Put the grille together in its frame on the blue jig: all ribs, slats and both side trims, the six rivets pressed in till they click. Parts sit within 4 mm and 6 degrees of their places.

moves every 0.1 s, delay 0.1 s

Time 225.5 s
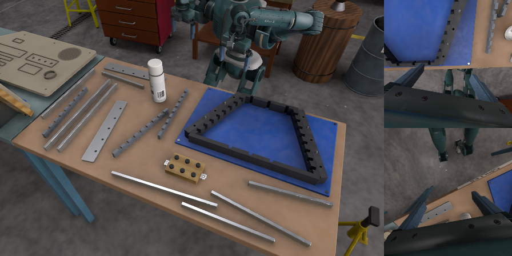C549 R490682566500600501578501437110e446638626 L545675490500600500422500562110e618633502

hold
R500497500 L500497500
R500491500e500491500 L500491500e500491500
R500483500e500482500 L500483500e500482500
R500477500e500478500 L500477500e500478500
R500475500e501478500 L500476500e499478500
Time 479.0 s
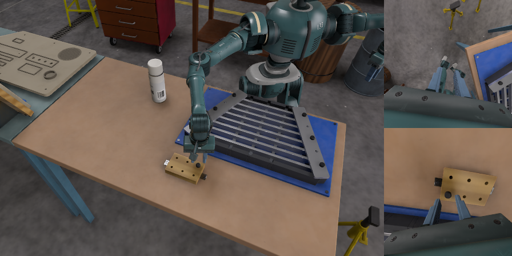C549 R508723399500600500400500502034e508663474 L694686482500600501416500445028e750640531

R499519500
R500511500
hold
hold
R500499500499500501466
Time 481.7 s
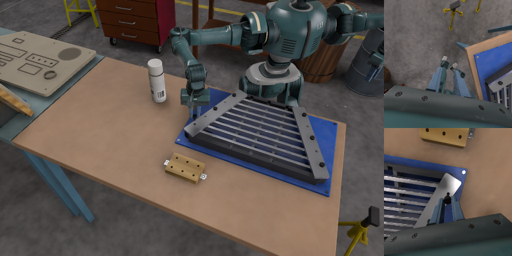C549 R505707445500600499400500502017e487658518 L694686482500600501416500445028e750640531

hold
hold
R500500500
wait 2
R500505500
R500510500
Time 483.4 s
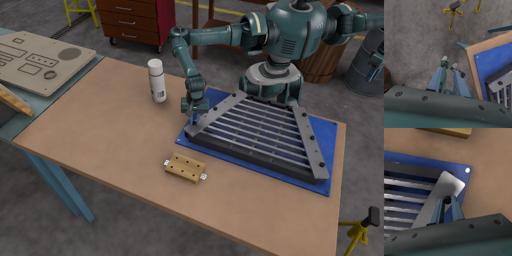C549 R505718446500600500400500502017e487659519 L694686482500600501416500445028e750641531

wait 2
R500508500500500499500
R500513500
R500517500
R499521500
R499522500
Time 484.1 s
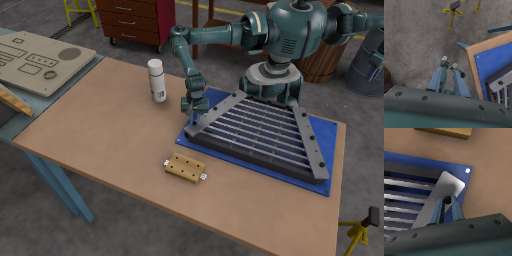C549 R505718446500600498400500502017e487659519 L694686483500600500416500445028e750641531

hold
hold
R500510500
R500500500
R500498500
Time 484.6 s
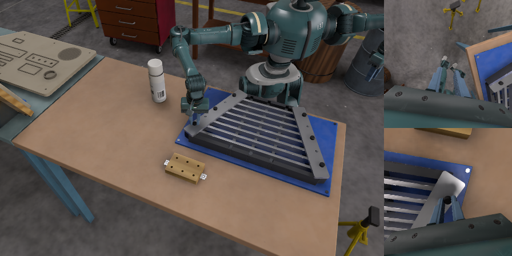C549 R505718446500600500400500502017e487659519 L694687482500600501416500445028e750641531

hold
hold
hold
R500498500500500500517
hold
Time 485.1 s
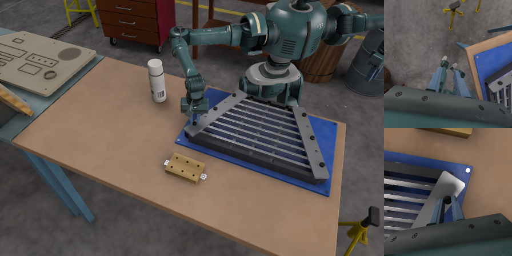C549 R505718446500600500400500502022e487659519 L694686482500600501416500445028e750641531

hold
hold
hold
hold
R500491500
R501481501500500500540
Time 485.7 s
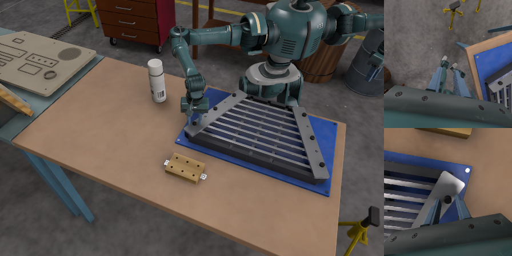C549 R505717446500600500400500502034e487659519 L694686482500600501416500445028e750641531

R505473507500500500540
R510469514500500500540
R514466519500500500540e499503510 Le500500499
R517465523500500500540
R517467522500500500540
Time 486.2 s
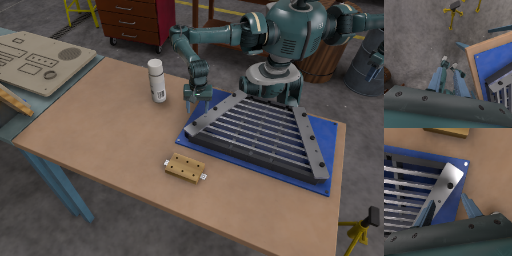C549 R509700452500600499400500502072e486660524 L694686482500600501416500445028e750641531

R515471520501500500534
R511478516
R508485511
R504492505
hold
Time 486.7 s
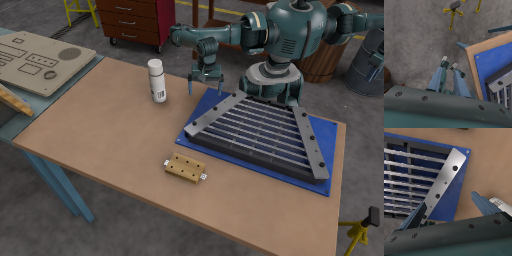C549 R516687461499600499400500502110e486660525 L694686482500600501416500445028e750641531

R501500500
hold
hold
hold
hold
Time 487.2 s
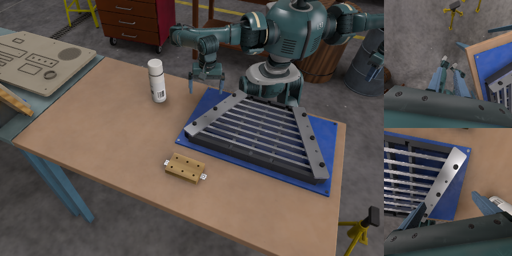C549 R516687461500600500400500502110e486660525 L694686482500600501416500445028e750641531

hold
hold
hold
hold
hold
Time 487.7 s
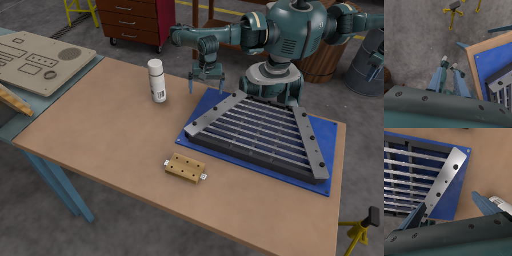C549 R516687461500600500400500502110e486660525 L694686482500600501416500445028e750641531

done
